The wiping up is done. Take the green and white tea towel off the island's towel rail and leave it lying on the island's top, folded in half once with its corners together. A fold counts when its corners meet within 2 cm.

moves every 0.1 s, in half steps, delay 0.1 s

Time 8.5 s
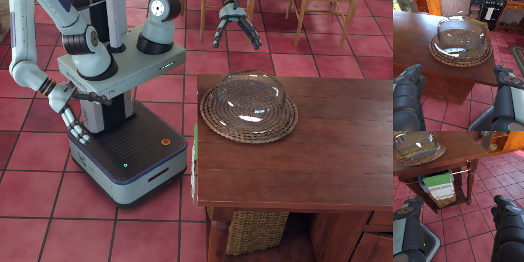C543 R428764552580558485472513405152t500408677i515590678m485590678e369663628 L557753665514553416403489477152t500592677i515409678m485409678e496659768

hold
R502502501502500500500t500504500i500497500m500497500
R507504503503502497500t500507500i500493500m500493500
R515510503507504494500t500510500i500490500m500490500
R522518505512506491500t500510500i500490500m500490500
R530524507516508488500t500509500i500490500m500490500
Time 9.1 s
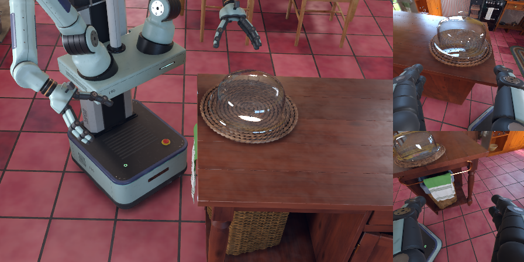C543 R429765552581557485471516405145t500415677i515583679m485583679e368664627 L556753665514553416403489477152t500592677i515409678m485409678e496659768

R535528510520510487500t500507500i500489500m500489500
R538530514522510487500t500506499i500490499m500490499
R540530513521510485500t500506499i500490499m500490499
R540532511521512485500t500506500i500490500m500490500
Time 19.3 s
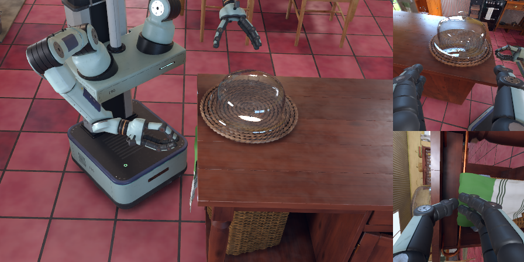C543 R494802569598513483487599500000t500490676i515509678m485509678e389713571 L556753665514553416403489477152t500592677i515409678m485409678e496659768

Rt500507497i500494498m500494498
hold
Rt500503499i500497499m500497499
Rt500500501i500500501m500501500
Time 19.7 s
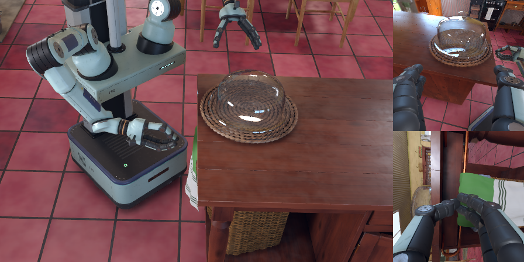C543 R494802569598513483487599500000t500493675i515506677m485506677e389713571 L556753665514553416403489477152t500592677i515409678m485409678e496659768

hold
Rm500500501
Rt500501499i500498499m500498500
Rt500503498i500497498m500496499
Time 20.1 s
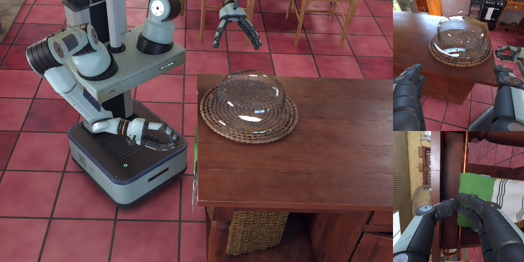C543 R494802569598513483487599500000t500492676i515507678m485507677e389713571 L556753665514553416403489477152t500592677i515409678m485409678e496659768

Rt500504498i500496498
Rt500502500i500499500m500499500
Ri500499500m500499500
hold
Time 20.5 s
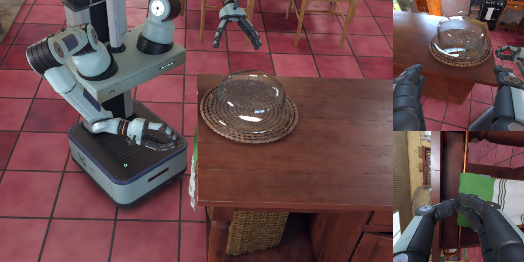C543 R494802569598513483487599500000t500493676i515506677m485506678e389713571 L557753665514553416403489477152t500592677i515409678m485409678e496659768

Rt500501500
Ri500499500
hold
Rm500499500
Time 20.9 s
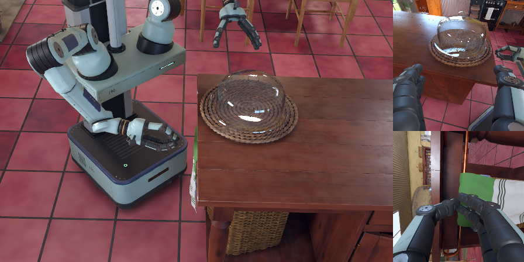C543 R494802569598513483487599500000t500492676i515506678m485506678e389713571 L556753665514553416403489477152t500592677i515409678m485409678e496659768

hold
hold
hold
Rt500501500i500499500
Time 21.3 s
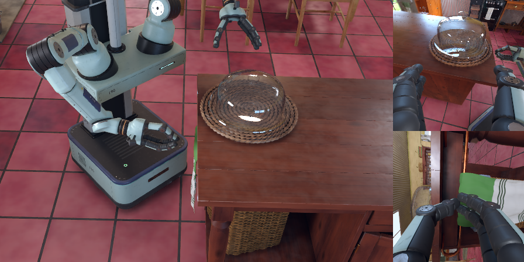C543 R494802569598513483487599500000t500492677i515506678m485506678e389713571 L556753665514553416403489477152t500592677i515409678m485409678e496659768

hold
hold
Rt500500499i500500499m500500499
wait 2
Rt500502499i500498499m500498499
Rt500503499
R502502501t500499500i500502500m500502500
R507506503500502500500t500489501i500511501m500511501
R513514505500504498500t500482501i500518501m500518501
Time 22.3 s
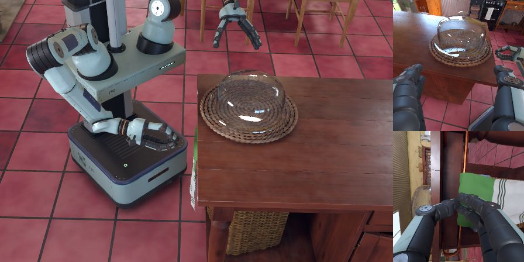C543 R494802569598513483487599500000t500493676i515507677m485507678e389713571 L556753665514553416403489477152t500592677i515409678m485409678e496659768

R520518508500504498500t500482500i500518500m500518500
R522522507500506498500t500488500i500512500m500512500
R525522509500506498500
R525522509500506498500
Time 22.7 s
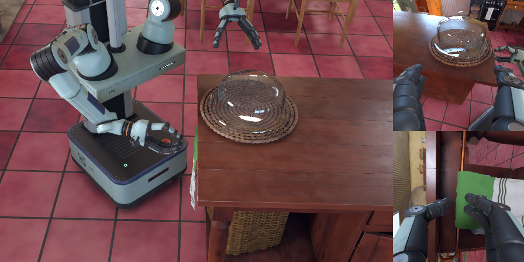C543 R498805570597512480488599500028t500474676i515524678m485525678e392718568 L556753665514553416403489477152t500592677i515409678m485409678e496659768

R524522507500506498500
R525522509500506498500
R525522509500506498500
R525520509500506498500
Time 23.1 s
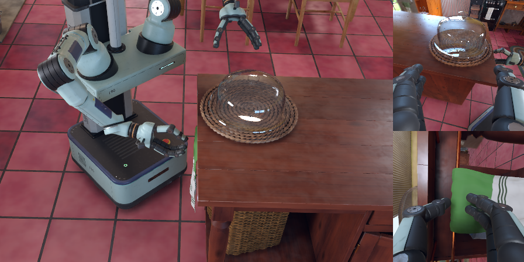C543 R503810572596510475490599500032t500472677i515526678m485526678e397726566 L556753665514553416403489477152t500592677i515409678m485409678e496659768

R522520507500506498500
R524518507500504498500
R524512505
R525508502500502500500
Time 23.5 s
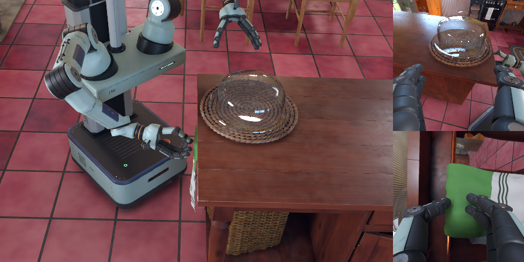C543 R508814573596508472491600500032t500472677i515526678m485526678e402734564 L556753665514553416403489477152t500592677i515409678m485409678e496659768

R523504501
R518502500
R512500499
R508496500
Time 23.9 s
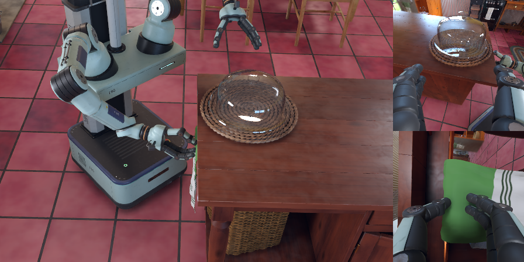C543 R512815573595508471491600500032t500472677i515526678m485526678e406736564 L557753665514553416403489477152t500592677i515409678m485409678e496659768

R508492500
R509490502
R511490502
R511492502
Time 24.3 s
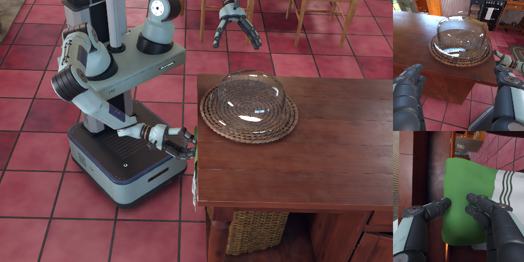C543 R513814573595508471492600500032t500472676i515526678m485526678e407735565 L556753665514553416403489477152t500592677i515409678m485409678e496659768

R513494501
R513496501
R515498501
R515500501
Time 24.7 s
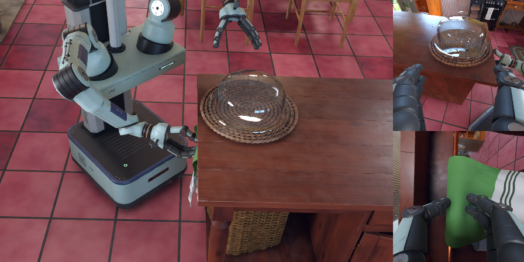C543 R515813573595508471492600500033t500471676i515526678m485526678e408733565 L556753665514553416403489477152t500592677i515409678m485409678e496659768

R515502501
Rt500502500
R504502499
Rt500503500
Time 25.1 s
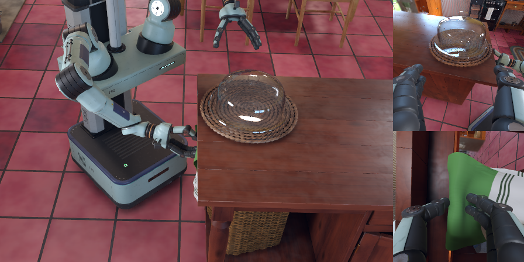C543 R518812574595508471492600500034t500470677i515526678m485526678e411733565 L557753665514553416403489477152t500592677i515409678m485409678e496659768

hold
Rt500504500
Rt500504499
hold
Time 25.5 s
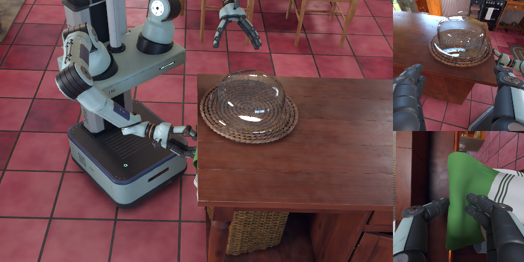C543 R518812574595508471492600500033t500470677i515526678m485526678e411733565 L556753665514553416403489477152t500592677i515409678m485409678e496659768

Rt500504499
hold
Rt500504499
Rt500505499
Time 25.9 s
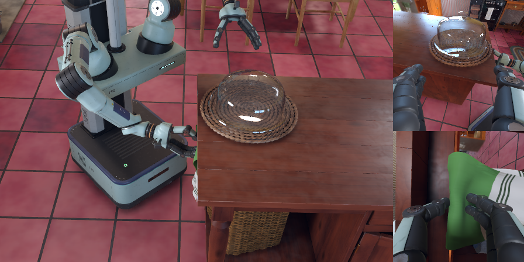C543 R518812574595508471492600500033t500471677i515526678m485526678e411733565 L556753665514553416403489477152t500592677i515409678m485409678e496659768

hold
Rt500505498
hold
Rt500505498
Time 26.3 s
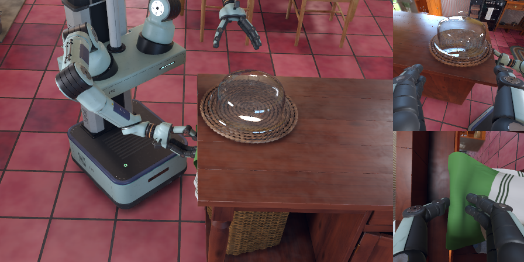C543 R518812574595508471492600500033t500471677i515526678m485526678e411733565 L556753665514553416403489477152t500592677i515409678m485409678e496659768

hold
Rm500501500
hold
hold
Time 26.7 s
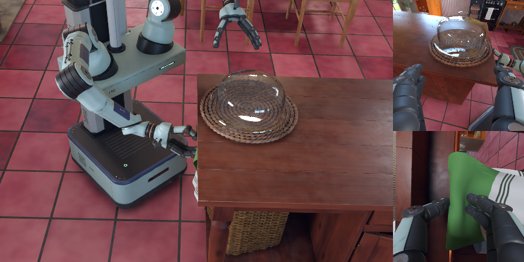C543 R518812574595508471492600500033t500471677i515526678m485526678e411733565 L556753665514553416403489477152t500592677i515409678m485409678e496659768

Rt500506499
hold
hold
hold
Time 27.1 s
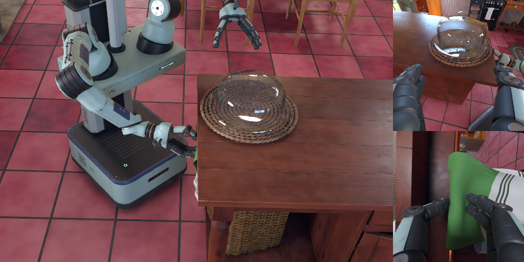C543 R518812574595508471492600500032t500472677i515526678m485527678e411733565 L556753665514553416403489477152t500592677i515409678m485409678e496659768

hold
Rt500506498
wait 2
R498500500
R498494499e492496500
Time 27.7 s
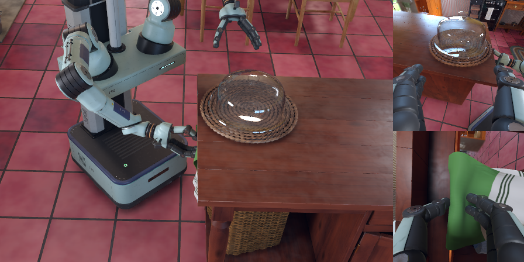C543 R518812574595508471492600500032t500472677i515526678m485527678e411733565 L556753665514553416403489477152t500592677i515409678m485409678e496659768

R496484499
R490476500
R482482500t500499500m500499500
R473494498t500496501
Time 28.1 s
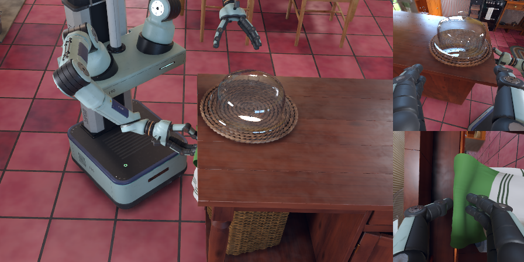C543 R517808574595508471491600500027t500477675i515526678m485527678e409730566 L557753665514553416403489477152t500592677i515409678m485409678e496659768

R469508499t500495501
R471512500
R480514501t500498501
R488510501
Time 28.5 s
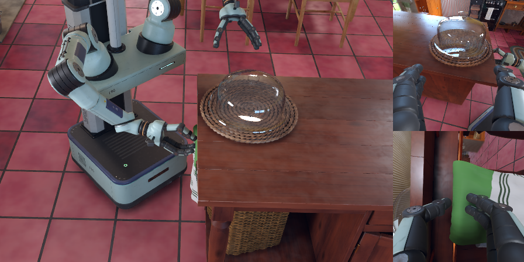C543 R511810573595509471491600500031t500473676i515526678m485526678e405730565 L557753665514553416403489477152t500592677i515409678m485409678e496659768

R494506499
hold
hold
hold
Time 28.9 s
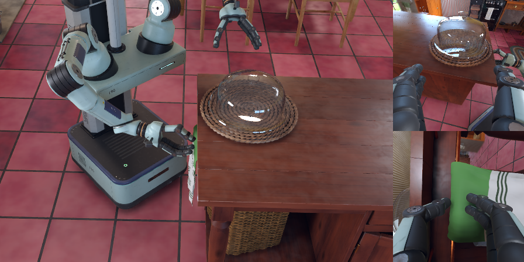C543 R509811573595508471491600500032t500472677i515526678m485526678e403731565 L556753665514553416403489477152t500592677i515409678m485409678e496659768

hold
hold
hold
hold
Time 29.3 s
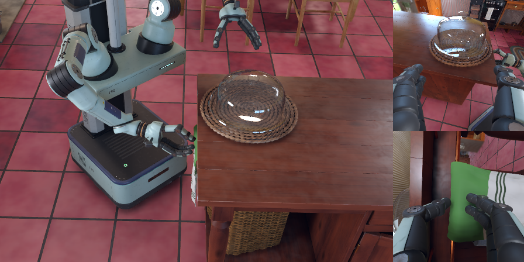C543 R510811573595508471491600500032t500472677i515526678m485526678e403731565 L556753665514553416403489477152t500592677i515409678m485409678e496659768

hold
hold
hold
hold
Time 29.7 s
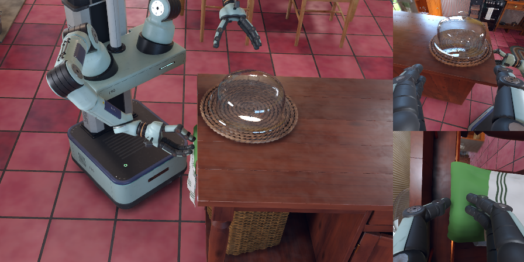C543 R510811573595508471491600500032t500472677i515526678m485526678e403731565 L557753665514553416403489477152t500592677i515409678m485409678e496659768

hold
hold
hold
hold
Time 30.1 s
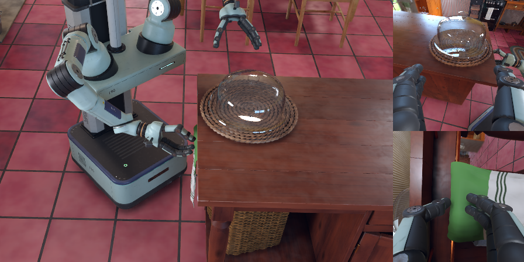C543 R510811573595508471491600500032t500472677i515526678m485526678e403731565 L556753665514553416403489477152t500592677i515409678m485409678e496659768

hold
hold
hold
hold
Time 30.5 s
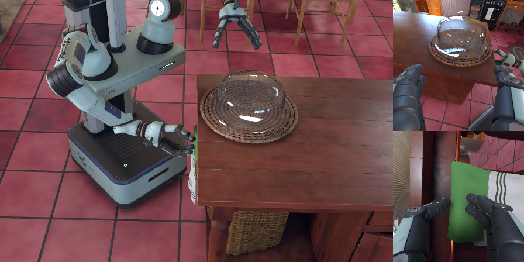C543 R510811573595508471491600500032t500472677i515526678m485526678e403731565 L556753665514553416403489477152t500592677i515409678m485409678e496659768

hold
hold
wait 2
R502496501
R507494503
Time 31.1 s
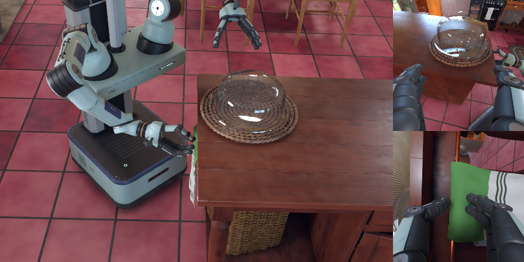C543 R510811573595508471491600500032t500472677i515526678m485526678e403731565 L556753665514553416403489477152t500592677i515409678m485409678e496659768

R515490505
R520492506
R519500504
R515510501
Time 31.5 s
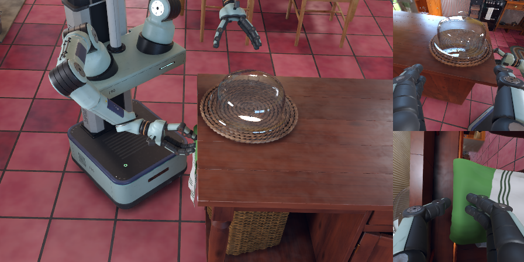C543 R513809574595508471491600500032t500472677i515526678m485526678e406730565 L557753665514553416403489477152t500592677i515409678m485409678e496659768

R512514497
R510514498
R508510500
R506508501
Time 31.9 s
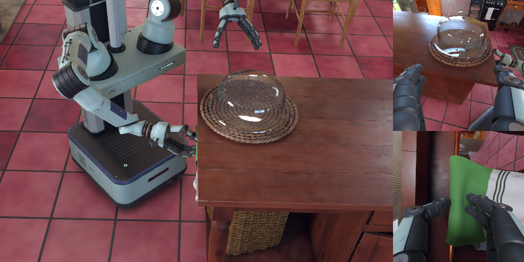C543 R515812574595508471491600500032t500471677i515526678m485526678e408732565 L556753665514553416403489477152t500592677i515409678m485409678e496659768

R508504500
R512500499
R515500501t500503499
R513502501
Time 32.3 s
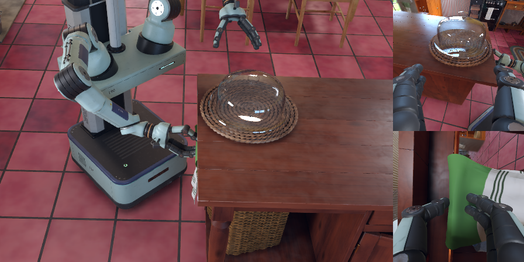C543 R517812574595508471492600500034t500470677i515526678m485525678e409733565 L556753665514553416403489477152t500592677i515409678m485409678e496659768

R508500500t500504499m500502501
R504494499t500504499
R502492500t500504499m500501500
R500492500i500498500m500498500
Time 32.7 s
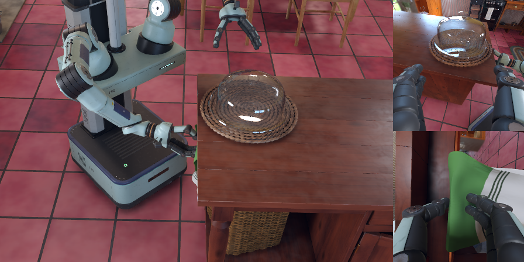C543 R518812574595508471491600500032t500472676i515526678m485527678e411733565 L557753665514553416403489477152t500592677i515409678m485409678e496659768

R500492500t500504500i500495500m500494500
R500492500
R500494500t500504501i500495500m500494500
R500494500t500504501i500495500m500494500
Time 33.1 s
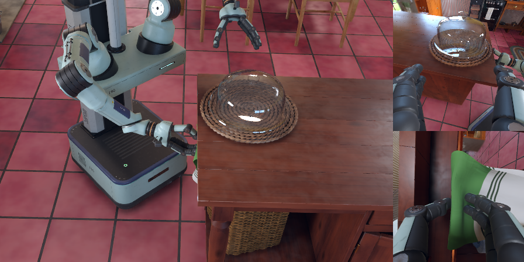C543 R518810574595508471491600500024t500476676i515522678m485522679e411731566 L557753665514553416403489477152t500592677i515409678m485409678e496659768

Rt500504500i500495500m500494499
Rt500505500i500495500m500494500
Rt500506500i500495500m500494500
Ri500495500m500494500
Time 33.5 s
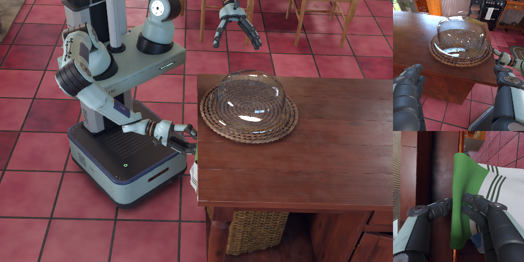C543 R518810574595508471491600500014t500480677i515517678m485517679e411730566 L556753665514553416403489477152t500592677i515409678m485409678e496659768

Rt500506500i500495500m500493500
Rt500502499i500493499m500493499
R500500500m500492499
R498500500t500507498i500496498m500495498
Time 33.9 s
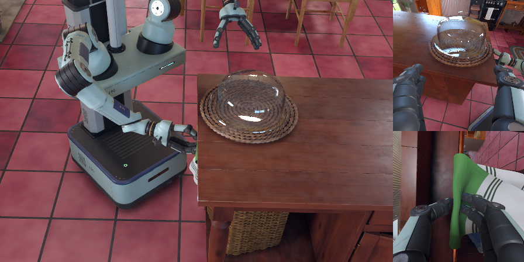C543 R518810574595509471491600500012t500480678i515516679m485513680e411730566 L556753665514553416403489477152t500592677i515409678m485409678e496659768

R496498499t500510496i500494497m500494497
R492498500t500513496i500492497m500492496e487504497
R487500499t500513495i500491497
R485502499m500490496
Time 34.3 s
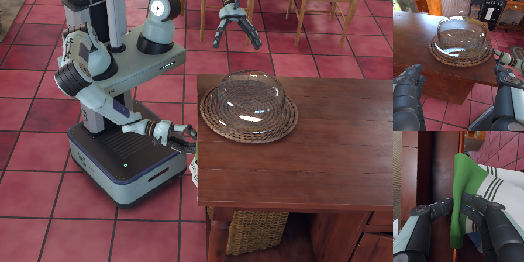C543 R518810574595508471491600500011t500482678i515516679m485514680e410731566 L557753665514553416403489477152t500592677i515409678m485409678e496659768

R484502500
R484502500
R485502499
R487502499
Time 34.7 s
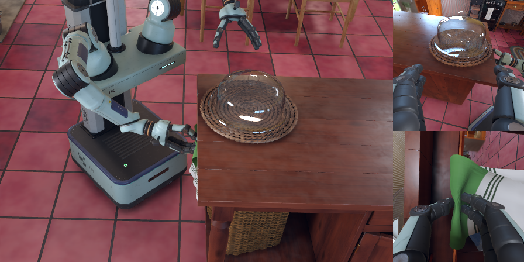C543 R516810574595508471492600500011t500482678i515513679m485516680e408731565 L556753665514553416403489477152t500592677i515409678m485409678e496659768

R490502500
R492502502
R494502501500500500500
R494500499
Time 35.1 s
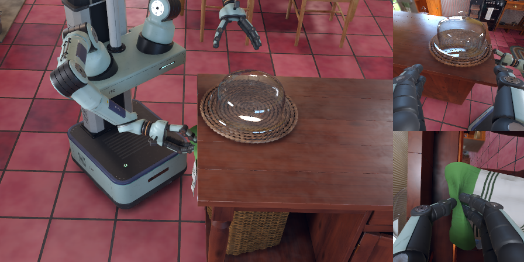C543 R514810574595508471491600500003t500485676i515510678m485512679e406731565 L556753665514553416403489477152t500592677i515409678m485409678e496659768

R494500499 L500500500
R494498499
R494500501
R494500499
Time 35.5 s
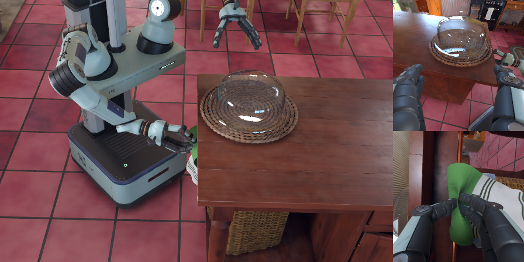C543 R512810574595508471491600500000t500488675i515510677m485509678e405731565 L557753665514553416403489477152t500592677i515409678m485409678e496659768

hold
R498500500
hold
hold
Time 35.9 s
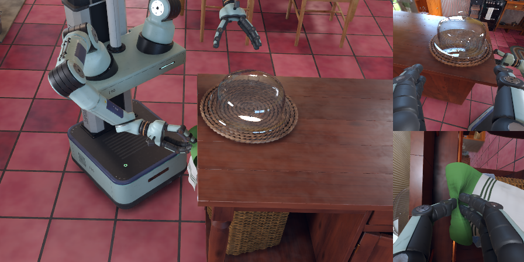C543 R512810574595508471491600500000t500488675i515510677m485509678e405731565 L556753665514553416403489477152t500592677i515409678m485409678e496659768

hold
hold
hold
hold
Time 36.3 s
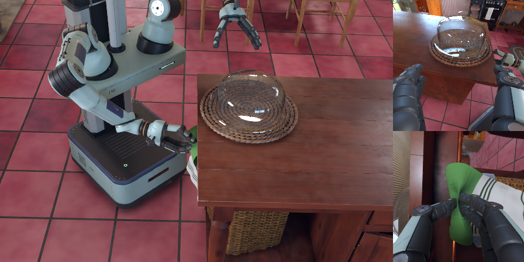C543 R512810574595508471491600500000t500488675i515510677m485509678e405731565 L556753665514553416403489477152t500592677i515409678m485409678e496659768

hold
hold
hold
hold
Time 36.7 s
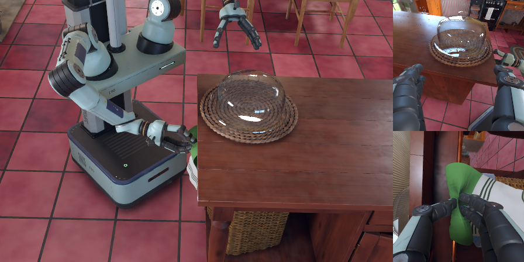C543 R512810574595508471491600500000t500488675i515510677m485509678e405731565 L556753665514553416403489477152t500592677i515409678m485409678e496659768

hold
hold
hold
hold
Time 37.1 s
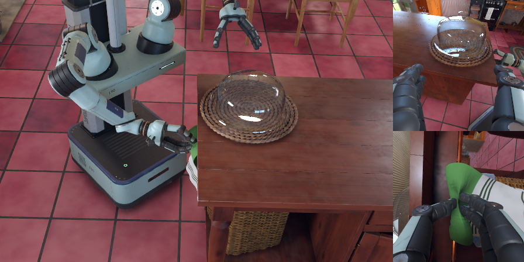C543 R512810574595508471491600500000t500488675i515510677m485509678e405731565 L556753665514553416403489477152t500592677i515409678m485409678e496659768

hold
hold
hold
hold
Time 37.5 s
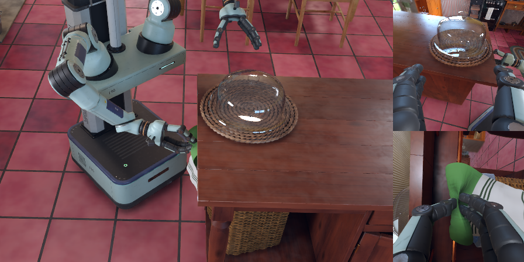C543 R512810574595508471491600500000t500488675i515510677m485509678e405731565 L556753665514553416403489477152t500592677i515409678m485409678e496659768

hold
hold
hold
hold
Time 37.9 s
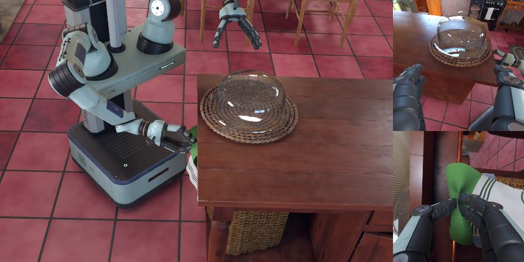C543 R512810574595508471491600500000t500488675i515510677m485509678e405731565 L556753665514553416403489477152t500592677i515409678m485409678e496659768

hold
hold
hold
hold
